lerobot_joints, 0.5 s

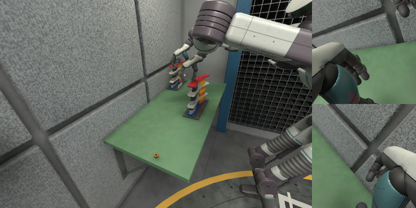R joints 104 65 -65 115 69 -77 38, 713 -299 1123, -1 0 -100, 99 17 -1, 31, tips 24 22 136, 24 94 138, 9 54 93. L joints 136 7 -105 108 73 -92 122, 628 -165 1070, 1 0 -100, -93 -37 -1, 41, tips 22 -27 153, 34 -89 154, 9 -89 154. Torso joints 454. Base. Camera 545 826 1422, 29 -82 -49, -95 -29 -8
{"right_j1.pos": 104.4, "right_j2.pos": 65.4, "right_j3.pos": -64.6, "right_j4.pos": 114.7, "right_j5.pos": 69.3, "right_j6.pos": -76.6, "right_j7.pos": 38.3, "right_grip.pos": 26, "right_thumb_x.pos": 23.7, "right_thumb_y.pos": 22.2, "right_thumb_z.pos": 136.1, "right_index_x.pos": 23.9, "right_index_y.pos": 94.1, "right_index_z.pos": 137.5, "right_middle_x.pos": 8.8, "right_middle_y.pos": 53.9, "right_middle_z.pos": 92.7, "left_j1.pos": 135.7, "left_j2.pos": 7.5, "left_j3.pos": -104.6, "left_j4.pos": 108.5, "left_j5.pos": 73.1, "left_j6.pos": -92.0, "left_j7.pos": 122.0, "left_grip.pos": 35, "left_thumb_x.pos": 21.9, "left_thumb_y.pos": -27.4, "left_thumb_z.pos": 153.4, "left_index_x.pos": 33.9, "left_index_y.pos": -89.2, "left_index_z.pos": 154.3, "left_middle_x.pos": 9.5, "left_middle_y.pos": -89.1, "left_middle_z.pos": 154.4, "t1.pos": 454.1, "forward.pos": 0.0, "left.pos": 0.0, "turn_left.pos": 0.0}

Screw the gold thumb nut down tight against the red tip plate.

{"right_j1.pos": 104.4, "right_j2.pos": 65.3, "right_j3.pos": -64.7, "right_j4.pos": 114.7, "right_j5.pos": 69.2, "right_j6.pos": -76.6, "right_j7.pos": 38.4, "right_grip.pos": 26, "right_thumb_x.pos": 23.7, "right_thumb_y.pos": 22.2, "right_thumb_z.pos": 136.0, "right_index_x.pos": 23.9, "right_index_y.pos": 94.0, "right_index_z.pos": 137.5, "right_middle_x.pos": 8.8, "right_middle_y.pos": 54.0, "right_middle_z.pos": 92.8, "left_j1.pos": 136.5, "left_j2.pos": 8.7, "left_j3.pos": -104.6, "left_j4.pos": 113.0, "left_j5.pos": 73.7, "left_j6.pos": -92.7, "left_j7.pos": 125.1, "left_grip.pos": 35, "left_thumb_x.pos": 20.2, "left_thumb_y.pos": -26.2, "left_thumb_z.pos": 152.5, "left_index_x.pos": 33.8, "left_index_y.pos": -89.3, "left_index_z.pos": 154.3, "left_middle_x.pos": 9.5, "left_middle_y.pos": -89.0, "left_middle_z.pos": 154.4, "t1.pos": 454.3, "forward.pos": 0.0, "left.pos": 0.0, "turn_left.pos": 0.0}
